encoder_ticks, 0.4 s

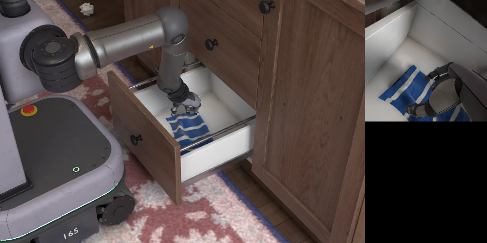R joints 97 8 23 93 -148 -28 158, 489 -38 162, -11 28 -95, 95 -25 -19, 37, tips 13 5 105, 13 74 106, 5 36 63, -9 34 55. Torso joints 219. Camera -325 -1224 1402, 42 62 -66, 82 -58 -2
3157,2137,2307,3107,363,1729,3842,37,13,5,105,13,74,106,5,36,63,-9,34,55,219

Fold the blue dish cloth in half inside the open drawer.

3263,1950,2072,3082,658,2101,3779,38,12,5,105,13,74,106,5,36,63,-9,34,55,219
